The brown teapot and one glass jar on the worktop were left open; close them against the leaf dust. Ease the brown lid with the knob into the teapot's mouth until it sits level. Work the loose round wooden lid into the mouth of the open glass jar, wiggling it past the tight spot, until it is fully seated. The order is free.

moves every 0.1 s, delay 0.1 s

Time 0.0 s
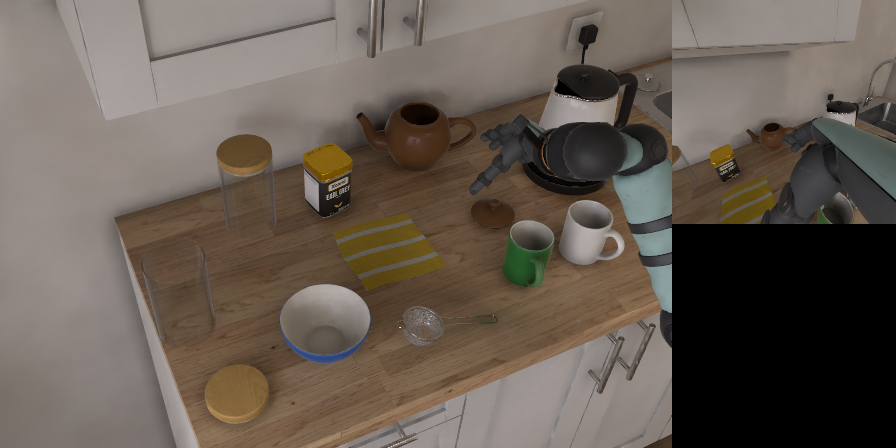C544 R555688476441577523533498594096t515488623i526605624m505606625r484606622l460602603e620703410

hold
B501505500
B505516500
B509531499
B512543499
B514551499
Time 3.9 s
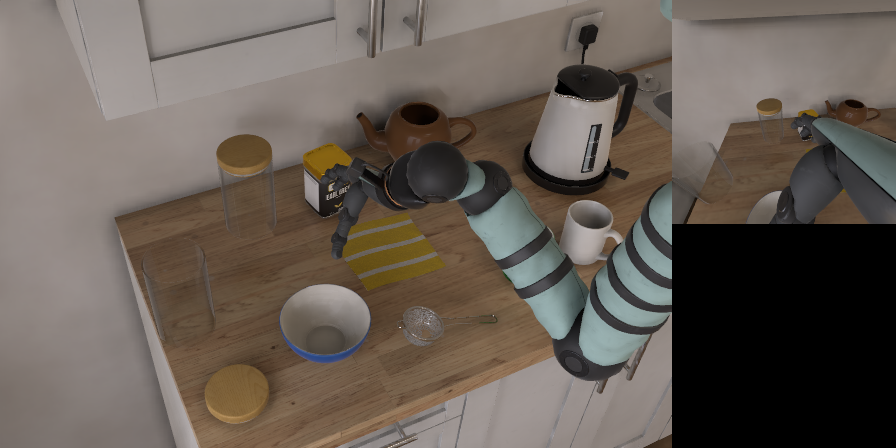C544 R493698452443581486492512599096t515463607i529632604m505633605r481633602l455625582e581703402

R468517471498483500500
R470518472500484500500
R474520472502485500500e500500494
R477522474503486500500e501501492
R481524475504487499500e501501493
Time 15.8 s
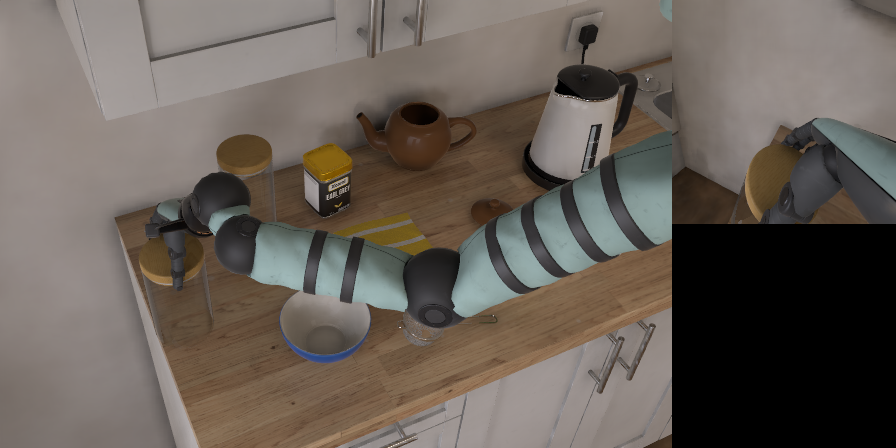C544 R432717454476597493459496591096t516488623i525601625m505602626r485597622l462593608e529678404

Rt499500499i500500501m500501500r500501500
Rt499497498i500502500m500503500r500504500l499503499
Rt499493496i501507497m500508498r499508500l499506497
Rt500494497i501509496m500508497r499511498l498508496
Ri501511495r499510497l498507496
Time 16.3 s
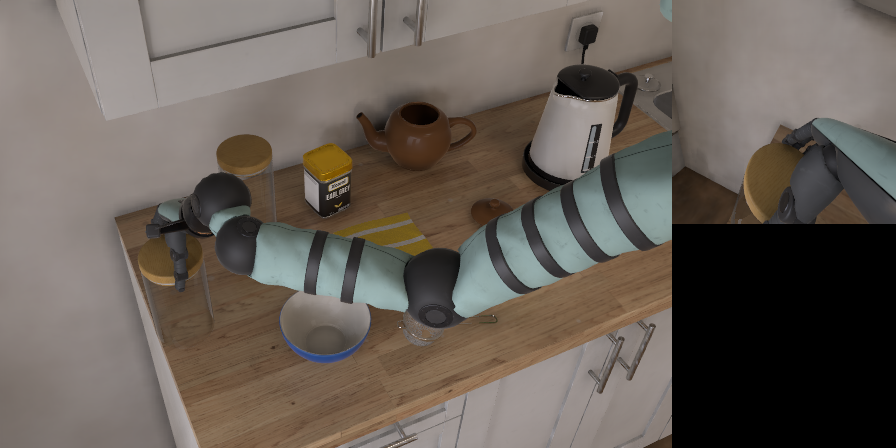C544 R432717455476597493459496591096t515484620i526606624m505608624r484603622l461597606e529679404

R500499500t500498500i501509495r499507497l498507496
R500495500t500499500i500504497m500502499l498507496
R500489500t500498500i500503498m500503499r500503498l499506496
R502484499t500498499i501505497m500503498r500503498l499504497
R504482498i501506496l499503498
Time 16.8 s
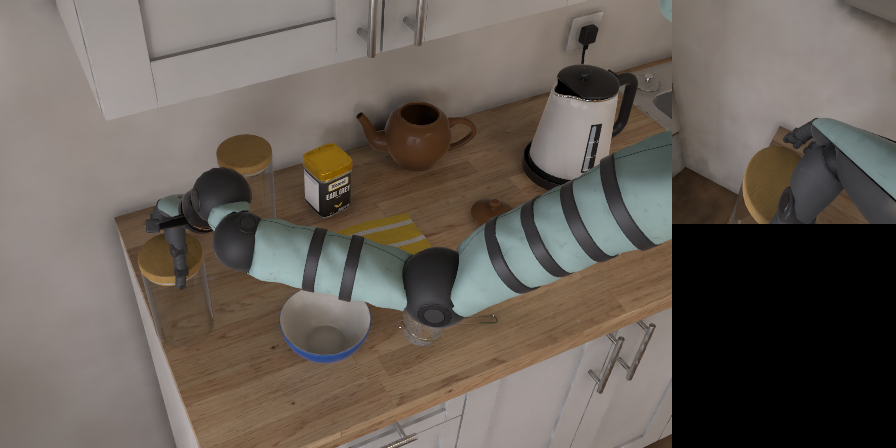C544 R433714454476597493459496591096t515481619i526610623m505613622r483613618l459607600e529678404

R506486497
R506491498
R504497499
R501499499
hold
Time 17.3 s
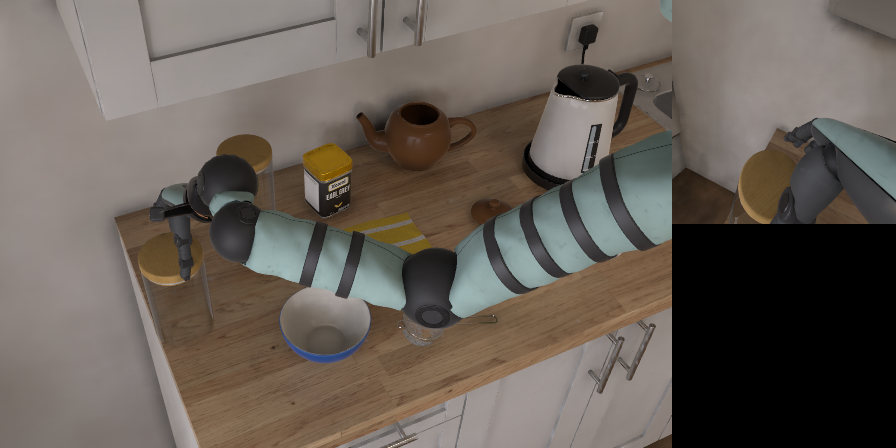C544 R435708453476597493459496591096t515480619i527612622m505615621r483615617l459610598e528677403

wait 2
Rt500501501i500502499m500491501r500497501
Rt500503502i500498500m500462497r502479502l502489506
Rt500506503i499495502m500441478r505438486l509459508
Rt500507503i499494502m500444457r505433461l514434486
Rm500469464r503456451l511444457
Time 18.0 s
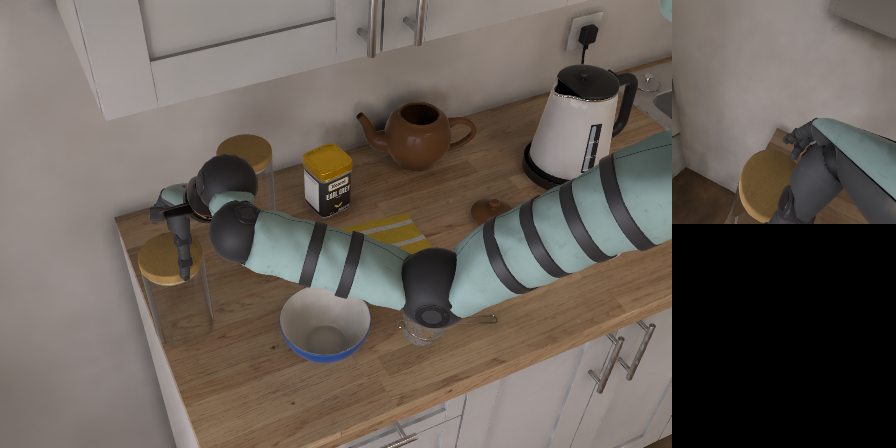C544 R435708453476597493459496591093t515482620i526607624m505575615r486584618l462593606e528677403

Rm500490481r501486468l505472456
Rt500501501m500498493l501495478
Rm500499494r500499494l500499494
Rt500503501i500502499r500500495l500501497
R505498503t500501500i501504499
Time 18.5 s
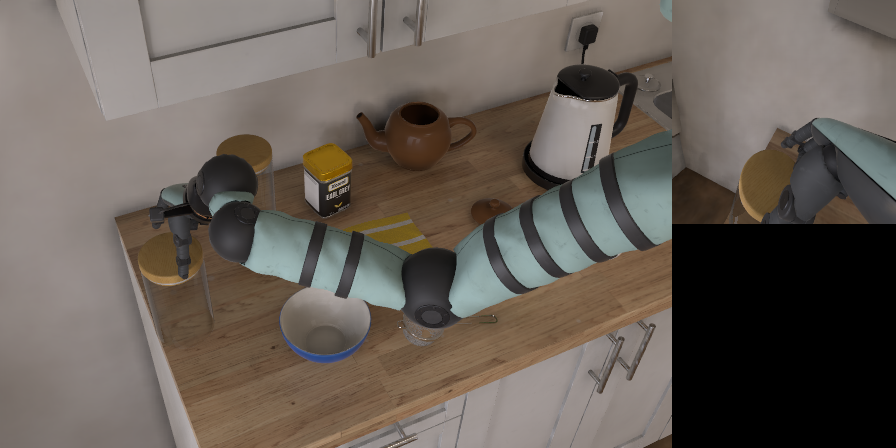C544 R435708453476597493459496591070t515487623i525600626m505544577r489540570l473537562e528677403

R512496506499501500500t500503501i500502500
R522497511498502500500
R531499515498503501500t500505501
R540504518499504501500i500497500
R545507520498504501500t500507502i500493502
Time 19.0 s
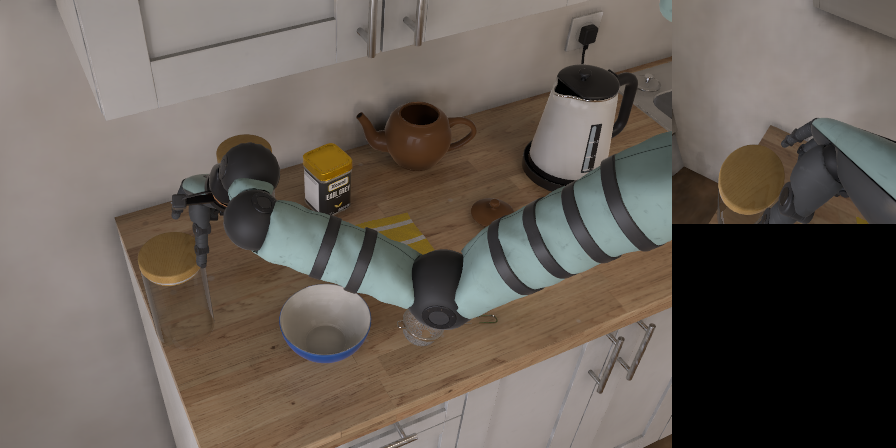C544 R444707458474596492462498592066t515492624i526602626m505543574r489540566l473538559e532681405

R547510522498504501500t499500500i500499500
R547513523498505501500t500503499i500498499
R546514521498506502500t500501499i500495499
R546515522498506502500t500503500i500494499
R546516522498506501500t500505500i500493499
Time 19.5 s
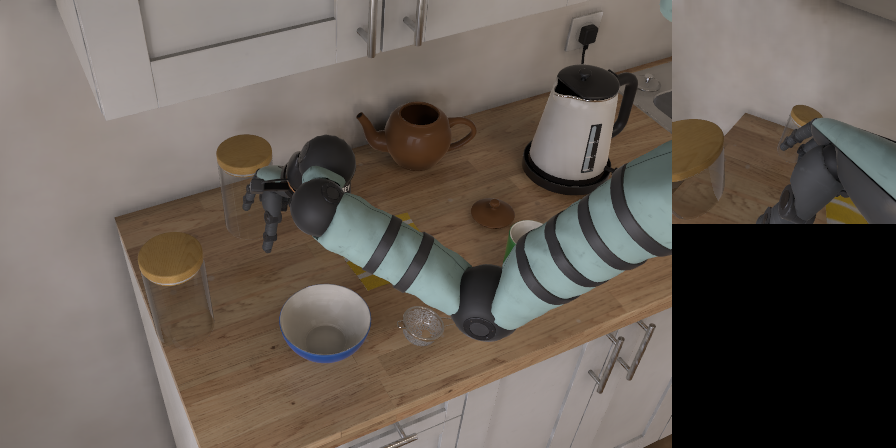C544 R470713469470595491470500596056t515498624i525595626m505543574r489540566l473538559e548691409

R546515521498506501500t500506500i500496500
R545515521498506502500t500508500i500496500
R546516522499507502500t500504500i500495500
R546516521499508502500t500504500
R544515520499508503500t500504500i500495500
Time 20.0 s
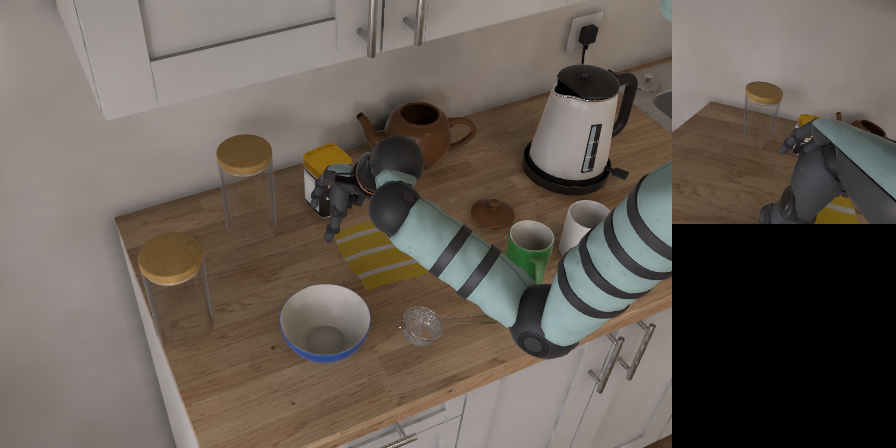C544 R496721482467594491482503598044t515506625i524586626m505543574r489540566l473538559e569700408

R545515520499508503500t500507500i500495500
R545515519499508503500t500509500i500495500
R545515520499508503500t500509500i500495500
R546515520499508503500t500507500i500495500
R546515520499508503500t500507500i500495500
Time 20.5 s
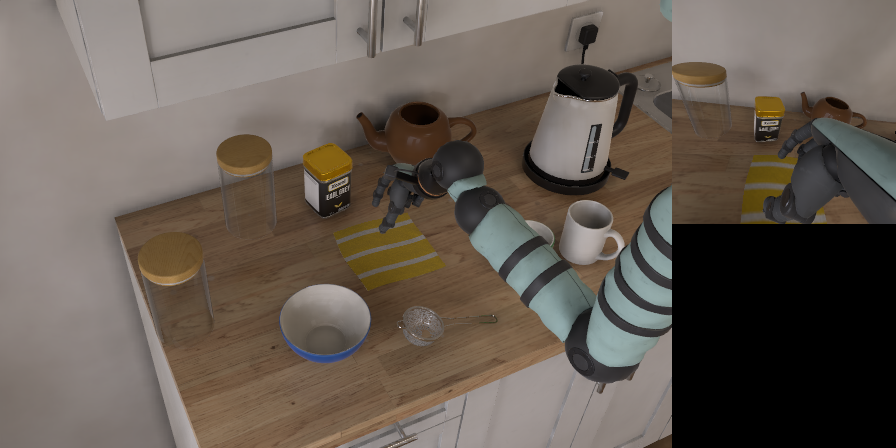C544 R521730493461592495497505600030t516515625i523579626m505543574r489540566l473538559e586704401

R546514521499509503500t499502500i499495500
R546513521499509503500t500503500i500495500
R546513521500509502500t500511498i499488498m500500498r500500498l500500499
R547512521500509502500t500500499i500499500m500500499r500500499l500499500
R547510521500509502500t500499500i500502500m500500501r500500501
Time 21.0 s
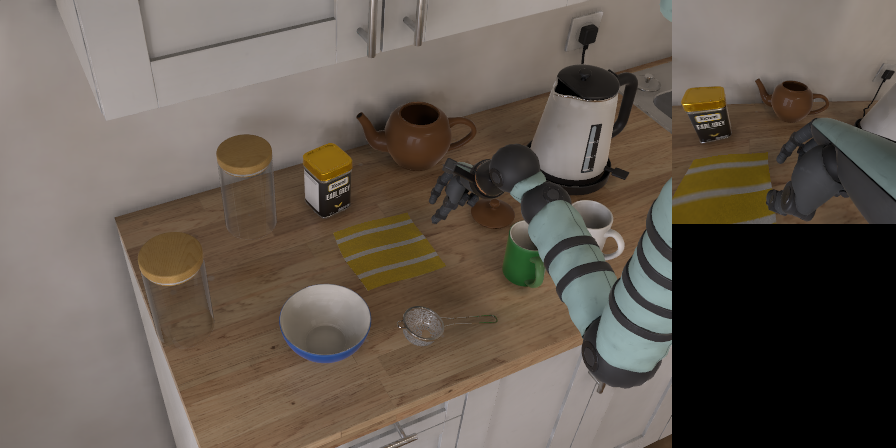C544 R549738506456590501516507599014t515526624i522566625m505543573r489540565l473538559e592704401

R548509522500509502500r500500501l500500501
R547508521500509503500
R544506520500508503500t500499500
R538504517500507502500
R529502514500505501500
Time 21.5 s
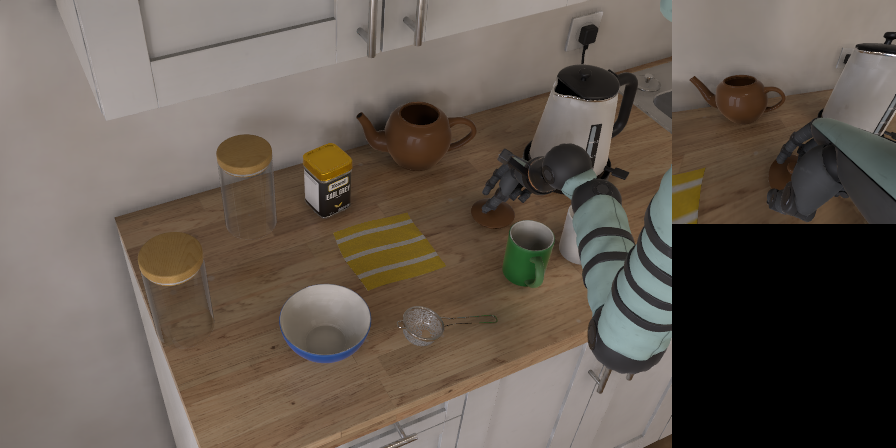C544 R572742517452587507530508595020t515522624i523571625m505543575r489540566l473538560e594703406

R519501509500503500500
R511500505500502500500
R505500502
R502500500500501500500
R500500500
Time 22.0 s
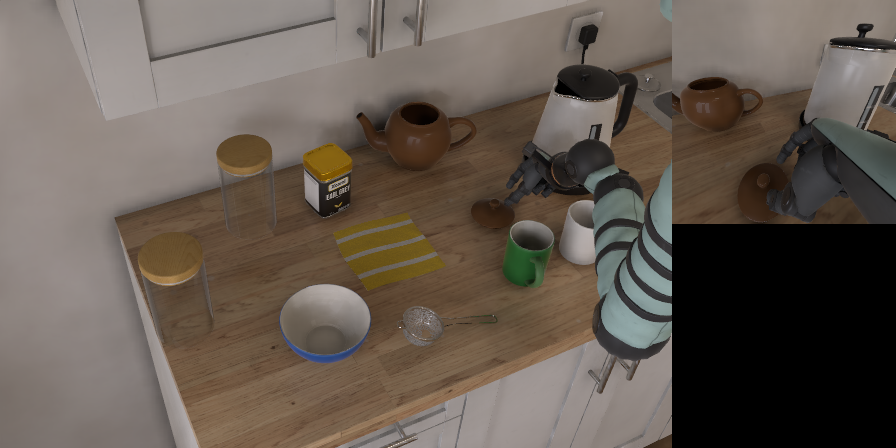C544 R582743522451587510535509593020t515522624i523571625m505543575r489540566l473538560e597703410

hold
hold
R496505501
R492510503t500502500i500498500m500500499
R490514504t500508499i499493499m500500498r500500498l500500498
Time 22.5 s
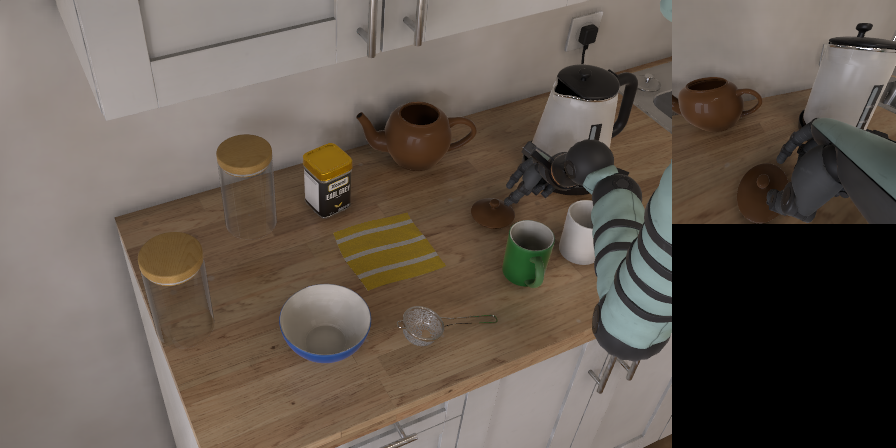C544 R581744522451587511536509593020t515522624i523571625m505543575r489540566l473538560e596703410

R490515504t500502500i500498500m500501500r500500501l500500499
R491514502t500503500i500498500r500500501
R494511501t500498501i500502501m500500501r500500501l500500501
R497506501
Rt500498500
